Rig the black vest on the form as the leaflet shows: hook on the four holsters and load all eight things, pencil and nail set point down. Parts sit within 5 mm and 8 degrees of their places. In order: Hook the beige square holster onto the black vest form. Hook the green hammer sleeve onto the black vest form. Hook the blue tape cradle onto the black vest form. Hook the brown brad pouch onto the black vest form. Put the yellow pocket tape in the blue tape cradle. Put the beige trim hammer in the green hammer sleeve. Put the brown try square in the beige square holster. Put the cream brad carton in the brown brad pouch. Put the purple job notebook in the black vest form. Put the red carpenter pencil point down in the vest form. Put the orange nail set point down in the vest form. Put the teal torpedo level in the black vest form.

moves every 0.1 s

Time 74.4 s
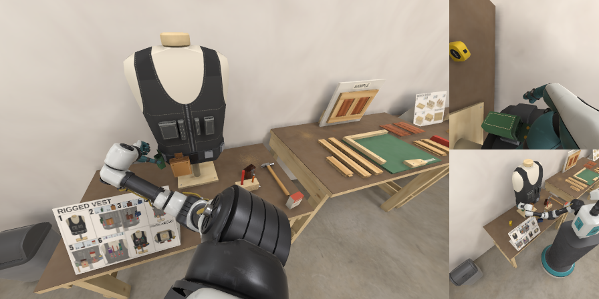C540 R414621381541573555421498562096t515489623i523604625m506605625r490540566l479539560e477622311 E425539

R517494476507497510500
R531498469509497513500
R540503465508498512500
R544507465506499509500
R545511467504500507500
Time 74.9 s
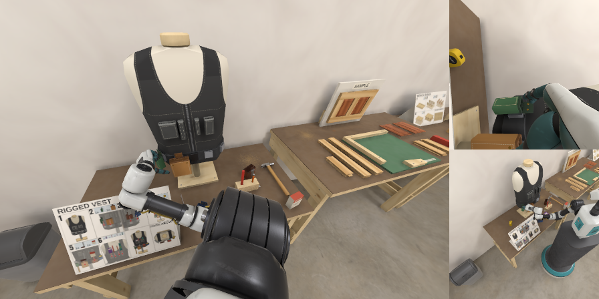C540 R429621366524571566421475556096t515489623i523604625m506605625r490540566l479539560e502632305 E425539

R545515469503501505500
R546518472501501503500
R545521475500502502500
R543525477499502500500
R542529478498502498500
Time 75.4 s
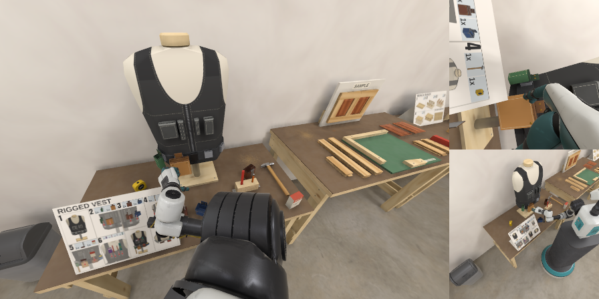C540 R452632353521571567424469557096t515489623i523604625m506605625r490540566l479539560e534631296 E425539

R537534479497500497500
R530539480496497495500
R523544481495494493500
R516548482494491492500
R510551483494488491500
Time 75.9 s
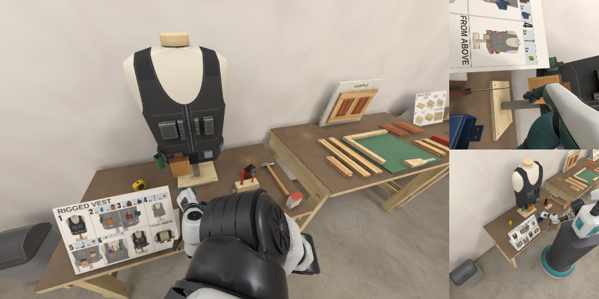C540 R468653343523574563417480553096t515489623i523604625m506605625r490540566l479539560e554624284 E425539

R505550487496486490500
R502546491497486490500
R500537496498487491500
R500526499499490493500
R500518502500492495500
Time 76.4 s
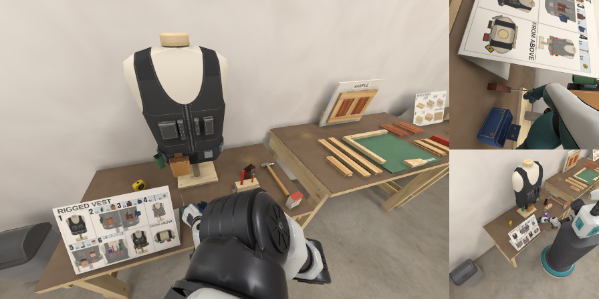C540 R470675339521573565406497534096t515489623i523604625m506605625r490540566l479539560e557622281 E425539

R500510502500494497500
R499503501
hold
hold
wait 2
R499499500
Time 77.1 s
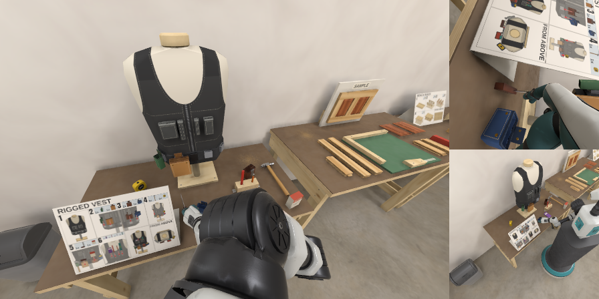C540 R470678340519572566404499529096t515489623i523604625m506605625r490540566l479539560e557622282 E425539

R498499500
hold
hold
hold
R501509508t500503501i501499500m500497500
R504518517500500499500
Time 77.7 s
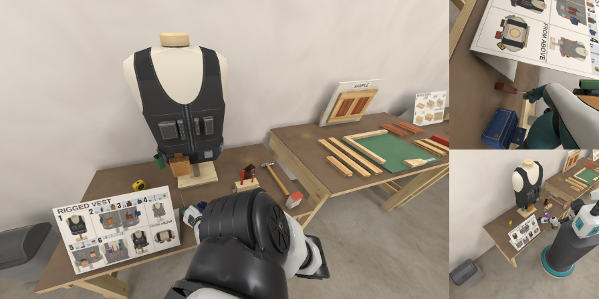C540 R470680342519572566404500529096t515489623i523603625m506604625r490540566l479539560e557622284 E425539

R506522522
R506522522
R504518517
R503513512i500504499
R501506506
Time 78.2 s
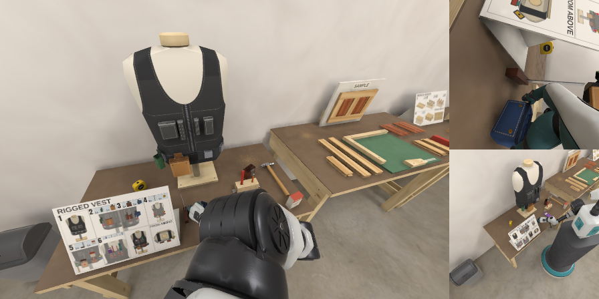C540 R473690351520572566404500529094t515492624i524599626m506602625r490540566l479539560e555621293 E425539

hold
hold
hold
Rt500505500i500497500m500495500
hold
Rt500504500i500497500m500495500
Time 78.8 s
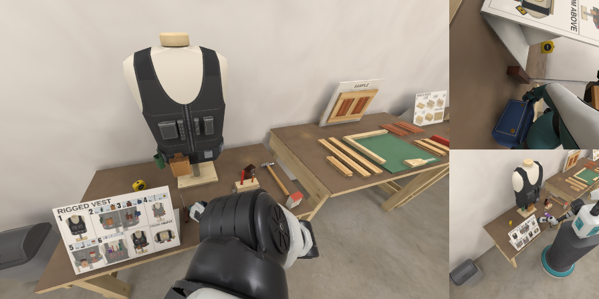C540 R473691352520572566404500529087t515496625i524599626m506598625r490540566l479539560e555621293 E425539

Rt500504500i500496500m500495500
Rt500505500m500495500
Ri500497500m500495500
Rt500504500i500497500m501495500
Rt500504500i500497500m501495500
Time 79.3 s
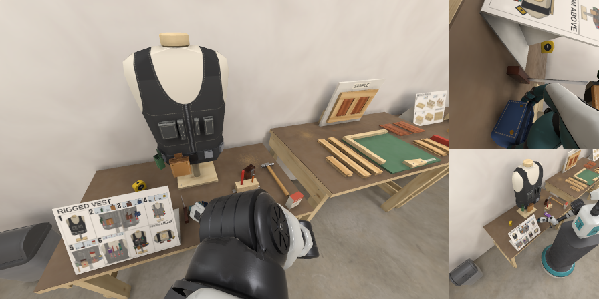C540 R473691352520572566404500529075t515502624i524593626m506591625r490540566l479539560e555621293 E425539

Rt499500500i500497500m501500500
Ri500497500m500501500
Ri500497500
Ri500497500
Rt500507501i500499500m500497500
Rt501519500i500494500m500491499r500500497l500501498
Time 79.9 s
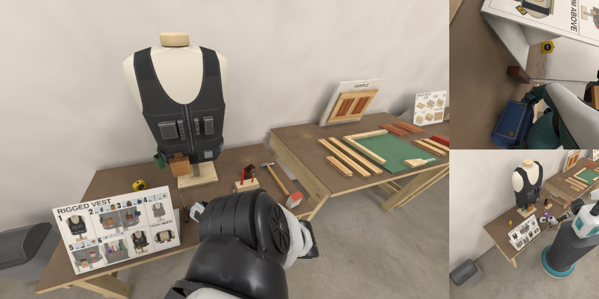C540 R473691352520572566404500529074t515502625i524590626m507591625r490540566l479539560e555621293 E425539

Rt502529498i499488500m499486498l501500497
Rt502529497i499486500m499485498r500500497l501500497
R499494499t502529497i499484500m499484498r500500497l501501497
R499487499m500484498r500500497l501500497
R499477500501501500500t501529497r500500497l500500498
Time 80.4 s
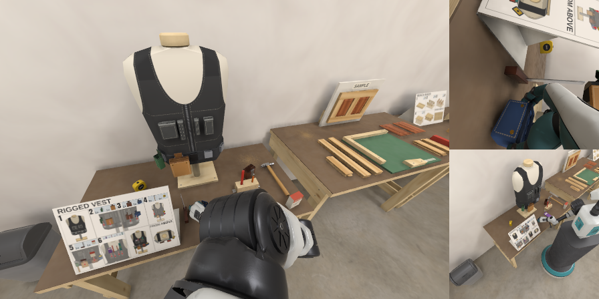C540 R473689352520572566404500529070t516505625i524590626m506590625r490540561l479540555e556620294 E425539

R499469500502502500500r500500497l500500498
R498460502504504501500
R498452503506506501500r500501498l500501498
R495447504507507501500
R492446505507507500500
